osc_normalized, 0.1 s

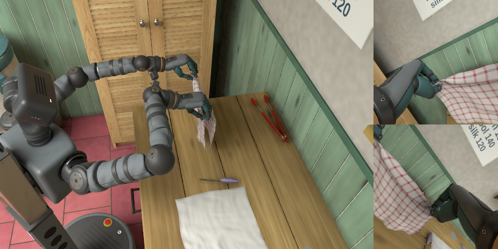R 499 -325 1050, 25 -43 -87, 77 -46 45, 0, tips 14 33 125, 18 48 125, 5 47 126, -12 47 122, -28 49 110. L 653 -168 1050, 41 -52 -75, -68 37 -63, 0, tips 16 -34 124, 18 -48 125, 5 -48 125, -13 -47 122, -28 -49 109. Camera -163 -738 1879, 53 39 -75, 60 -80 0

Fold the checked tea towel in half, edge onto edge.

[-0.025, 0.023, -0.050, 0.015, 0.009, -0.015, 1.00, 0.000, 0.000, 0.000, 0.000, 0.000, 0.000, 0.000, 0.000, 0.000, 0.000, 0.000, 0.000, 0.000, 0.000, 0.000, -0.025, 0.032, -0.054, 0.010, 0.006, -0.001, 1.00, 0.000, 0.000, 0.000, 0.000, 0.000, 0.000, 0.000, 0.000, 0.000, 0.000, 0.000, 0.000, 0.000, 0.000, 0.000]
